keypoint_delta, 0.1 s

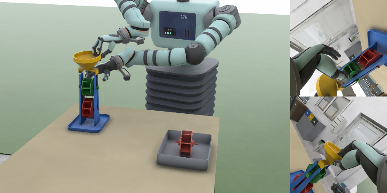R -168 301 1369, -44 87 -22, -82 -49 -29, 0, tips 10 33 103, 18 42 105, 3 45 105. L -187 405 1438, -16 27 -95, 99 0 -17, 52, tips 13 -6 105, 18 -71 105, 3 -71 105. Base. Camera 1366, 1 31 95, 100 -3 0

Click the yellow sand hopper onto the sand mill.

R505503504494495494494494496t510538473i497478487m501487493 L500500500505500500496500501t500500500i500500500m500500500
